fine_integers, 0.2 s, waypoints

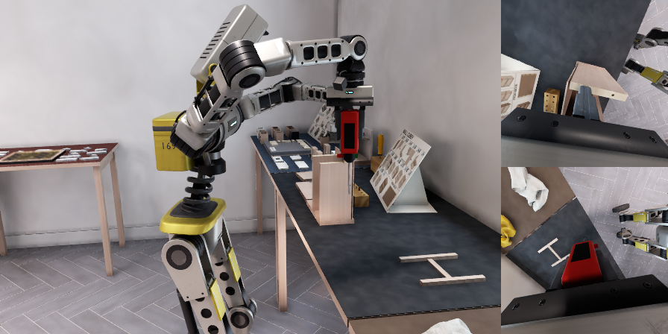R 456 -203 1222, 1 0 -100, -100 8 -1, 42. L 453 247 1058, 2 0 -100, -96 -28 -2, 0. Base. Camera 420 -1331 1432, -19 95 -25, 98 18 -3
45622,-20254,122156,-21212,23019,-91,4180,45296,24747,105782,-25044,18745,-263,0,0,0,0

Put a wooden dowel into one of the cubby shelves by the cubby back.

45869,-20165,122242,-21235,23041,-77,3199,45296,24747,107782,-25135,18818,16,11,-8,-1,0
